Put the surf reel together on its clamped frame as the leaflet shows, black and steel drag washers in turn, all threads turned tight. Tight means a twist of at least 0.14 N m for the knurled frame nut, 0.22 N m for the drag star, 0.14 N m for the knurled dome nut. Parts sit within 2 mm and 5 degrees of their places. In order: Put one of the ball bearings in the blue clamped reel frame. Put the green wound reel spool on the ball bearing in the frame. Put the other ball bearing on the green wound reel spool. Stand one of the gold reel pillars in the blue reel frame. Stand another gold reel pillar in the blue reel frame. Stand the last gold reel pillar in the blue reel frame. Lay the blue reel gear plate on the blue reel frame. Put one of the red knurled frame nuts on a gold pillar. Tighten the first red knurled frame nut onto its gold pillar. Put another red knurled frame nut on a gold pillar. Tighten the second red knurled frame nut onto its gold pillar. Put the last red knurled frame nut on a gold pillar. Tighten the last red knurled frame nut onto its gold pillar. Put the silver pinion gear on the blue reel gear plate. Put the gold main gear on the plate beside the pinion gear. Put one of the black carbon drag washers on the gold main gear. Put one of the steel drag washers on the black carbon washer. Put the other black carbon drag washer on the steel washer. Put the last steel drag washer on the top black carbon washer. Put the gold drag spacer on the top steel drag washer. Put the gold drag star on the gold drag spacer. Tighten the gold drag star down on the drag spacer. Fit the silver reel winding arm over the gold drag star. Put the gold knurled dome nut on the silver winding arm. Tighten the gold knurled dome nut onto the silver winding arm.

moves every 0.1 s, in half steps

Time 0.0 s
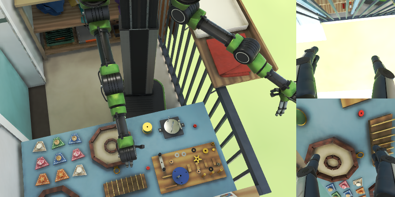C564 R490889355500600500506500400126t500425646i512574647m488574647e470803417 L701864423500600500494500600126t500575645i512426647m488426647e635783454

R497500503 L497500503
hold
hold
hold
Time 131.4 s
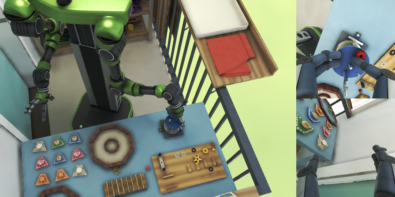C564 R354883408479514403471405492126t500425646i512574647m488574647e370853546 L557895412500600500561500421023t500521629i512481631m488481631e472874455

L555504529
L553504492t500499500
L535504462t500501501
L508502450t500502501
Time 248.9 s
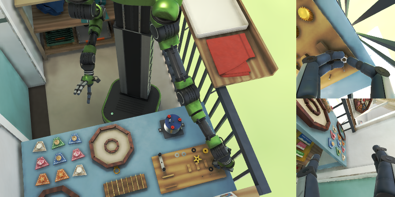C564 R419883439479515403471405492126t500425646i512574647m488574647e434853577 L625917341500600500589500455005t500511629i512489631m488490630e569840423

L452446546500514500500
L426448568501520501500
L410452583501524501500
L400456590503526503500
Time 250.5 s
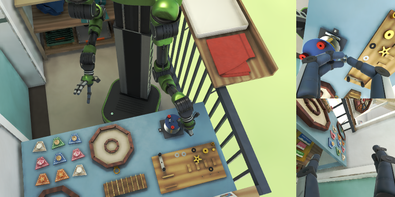C564 R419883439479514403471405492126t500425646i512574647m488574647e434853577 L567889393498600504554505416005t500511629i512489631m488490630e537874478

L408478584503524503500
L433500563503518503500
L460520537
L482528516
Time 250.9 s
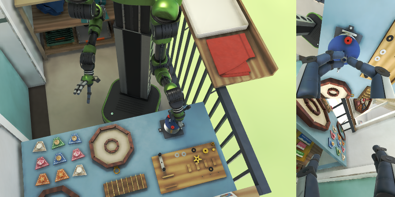C564 R419883439479514403471405492126t500425646i512574647m488574647e434853577 L556888404498600506545506411005t500511629i512489631m488490630e533874490

L493524505501502501500
hold
L499508501
hold
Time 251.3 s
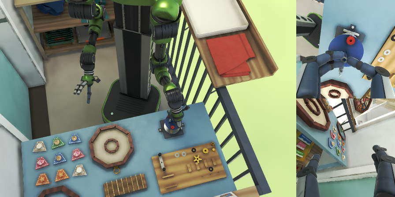C564 R419883439479514403471405492126t500425646i512574647m488574647e434853577 L555890404497600506544507410005t500511629i512489631m488490630e533874491

hold
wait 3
L500504500
hold
L503504500
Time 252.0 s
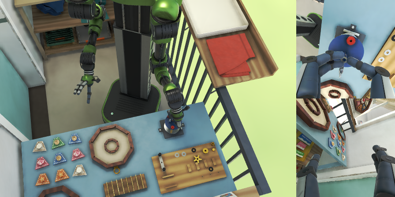C564 R419883439479514403471405492126t500425646i512574647m488574647e434853577 L555891405497600506544507410005t500511629i512489631m488490630e533874492

hold
hold
L500502500
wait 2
L500506500
L500510500501500499500
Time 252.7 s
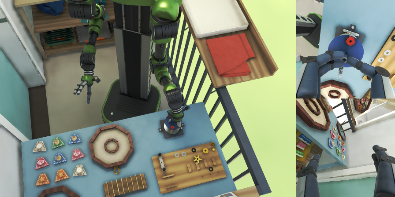C564 R419883439479514403471405492126t500425646i512574647m488574647e434853577 L555891404497600506544507410005t500511629i512489631m488490630e533874492

L500516500503500500500
L500518500
L500518500503500500500
L500518500
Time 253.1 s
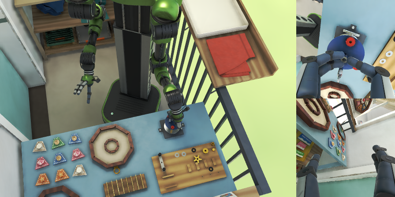C564 R419883439479514403471405492126t500425646i512574647m488574647e434853577 L555893404497600508544508411004t500511629i512489631m488490630e533874492

L500516500503500500500
hold
hold
hold
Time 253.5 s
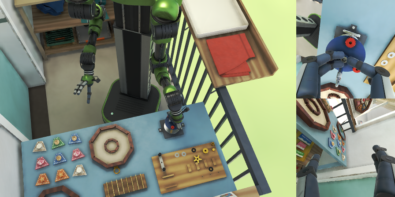C564 R419883439479514403471405492126t500425646i512574647m488574647e434853577 L555895404497600509544509411004t500511629i512489631m488490630e533874492

hold
Lt500498499i500502499m500502499
Lt500499500i500501500m500501500
Lt500501500i500499500m500499500
L499502501t500503500i500497500m500497500
